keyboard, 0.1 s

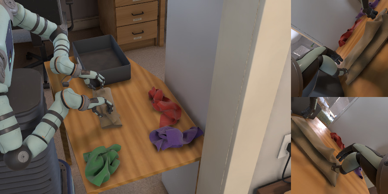R -173 1028 1167, 32 94 12, 85 -34 40, 24, tips 12 21 104, 17 57 105, 3 58 106. L -222 1027 1344, 32 94 12, -94 33 -8, 24, tips 12 -21 105, 18 -58 105, 3 -58 105. Base. Camera 1877, 0 63 78, 100 0 0

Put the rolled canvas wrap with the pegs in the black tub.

R> r4 w1 j1 L> d1 r4 e1 j1
